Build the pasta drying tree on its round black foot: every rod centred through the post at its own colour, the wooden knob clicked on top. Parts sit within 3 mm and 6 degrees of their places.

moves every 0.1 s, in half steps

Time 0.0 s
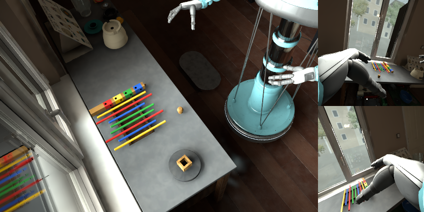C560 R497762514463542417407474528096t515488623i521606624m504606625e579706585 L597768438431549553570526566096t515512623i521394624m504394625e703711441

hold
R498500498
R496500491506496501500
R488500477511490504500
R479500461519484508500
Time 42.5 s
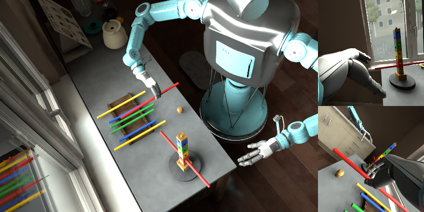C560 R465811445523590464549457424007t515536624i524557626m506558625e452775549 L556800362424565506548549572096t515512623i521394624m504394625e668760401

R620484451486496491500
R620486451488496491500
R620490451488498491500
R620494453488498491500
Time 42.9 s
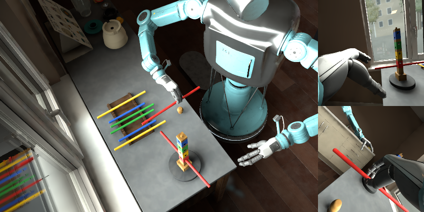C560 R491809435530585456547447430007t515536624i524557626m506558625e453782543 L556800362424565506548549572096t515512623i521394624m504394625e668760401

R620496453487496493500
R620498453487496493500
R620502453487498493500
R620504453487498493500
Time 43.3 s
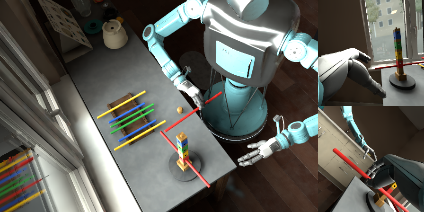C560 R517809425535579450546439436007t515536624i524558626m506558625e459795531 L556800362424565506548549572096t515512623i521394624m504394625e668760401

R620506453487498493500i498493497
R616506451487498493500
R600510443487498493500
R574514438489498494500
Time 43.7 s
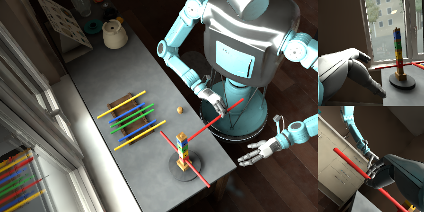C560 R540810413540572443543431443007t515535624i524557625m506557625e477810517 L557800362424565506548549572096t515512623i521394624m504394625e668760401

R527516440
R484512450
R467508464
R470504477
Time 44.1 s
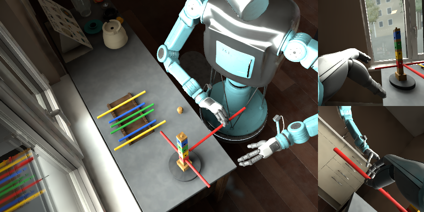C560 R539812404541571443543429444007t515535624i524557625m506557625e477808507 L556800362424565506548549572096t515512623i521394624m504394625e668760401

R482502490
hold
hold
R500500500
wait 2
R498498498498498502500
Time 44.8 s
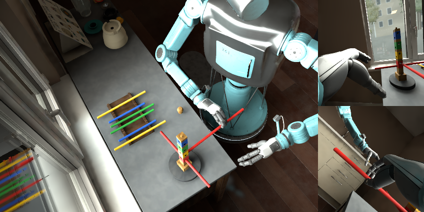C560 R537812403541571442543429444007t515535624i524557625m506557625e475807507 L556800362424565506548549572096t515512623i521394624m504394625e668760401

R499498496498496502500
R497500495500496502500
R495500497
R495498497
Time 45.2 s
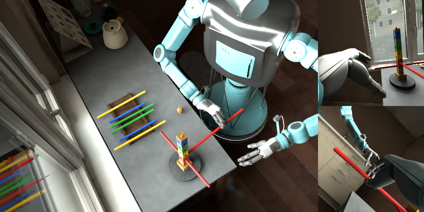C560 R537812402541571443545429445007t515535624i524557625m506557625e473804505 L556800362424565506548549572096t515512623i521394624m504394625e668760401

R493500494e500500498
R489500492
R488500491
hold
